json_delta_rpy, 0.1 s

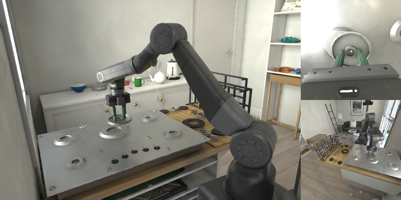R 632 268 114, 0 0 -100, 10 -100 0, 37. Base. Camera -372 528 519, 88 -38 -30, -40 -91 -4

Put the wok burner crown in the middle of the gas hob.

{"arm": {"position": {"x": -2.6, "y": 7.2, "z": -7.9}, "grip": 0.23}}
